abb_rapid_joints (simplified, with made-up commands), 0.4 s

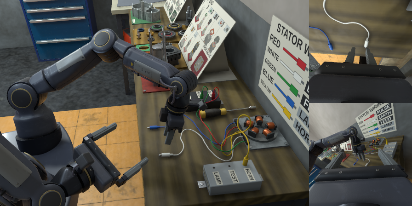R joints 48 -16 -3 149 87 71 55, 339 -228 251, 86 51 -7, 44 -80 -40, 110. L joints -13 68 40 59 133 -92 40, 502 -52 74, -21 8 -97, -23 -97 -3, 32. Torso joints 531. Camera 280 -736 737, 21 78 -58, 96 -29 -4
T_ROB_R: MoveAbsJ [47.5,-16.3,-2.8,148.5,86.9,71.4,55.5], v10, fine, tool0;
T_ROB_R: g_MoveTo 110.0;
T_ROB_L: MoveAbsJ [-12.6,67.8,40.1,59.1,133.4,-92.2,40.4], v10, fine, tool0;
T_ROB_L: g_MoveTo 32.2;
Set_torso [530.6];

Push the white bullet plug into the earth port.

T_ROB_R: MoveAbsJ [47.6,-16.2,-2.9,148.5,86.8,71.5,55.4], v10, fine, tool0;
T_ROB_L: MoveAbsJ [-17.2,80.1,39.7,40.3,137.7,-106.5,33.5], v200, fine, tool0;
